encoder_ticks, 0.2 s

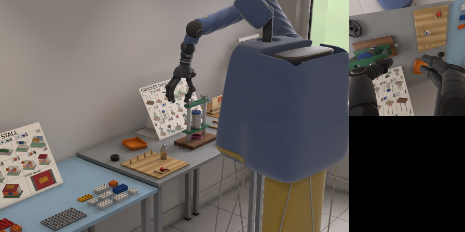R joints 119 35 -114 123 -60 16 96, 638 -59 1010, 2 21 -98, 11 97 21, 69, tips 0 -46 175, 15 46 176, -15 45 177. Torso joints 652. Base. Camera -1339 1729 1815, 71 -63 -32, -66 -75 0
3400,2442,755,3444,1369,2225,3137,69,0,-46,175,15,46,176,-15,45,177,652,0,0,2048

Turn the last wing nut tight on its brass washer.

3399,2441,747,3420,1371,2240,3086,68,0,-45,175,15,46,177,-15,46,177,651,0,0,2048
